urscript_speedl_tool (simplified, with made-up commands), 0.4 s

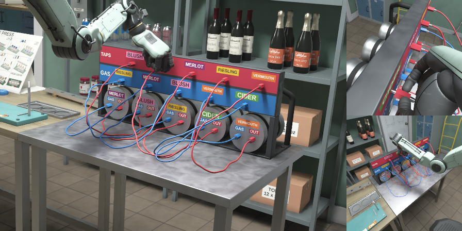R -30 319 1837, 11 91 40, 83 14 -54, 1, tips 20 40 129, 24 69 132, 9 53 79, -13 50 70. Base. Camera 558, 2 25 97, 100 -7 0

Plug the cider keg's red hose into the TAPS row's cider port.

speedl(in_tool([0.008, 0.000, 0.003, -0.02, 0.02, 0.01]), a=5)
rq_move(255)
set_thumb([0.001, 0.003, -0.002])
set_index([0.000, -0.005, -0.002])
set_middle([0.000, 0.000, 0.000])
set_ring([0.000, 0.000, 0.000])
set_base([0.000, 0.000, 0.000])
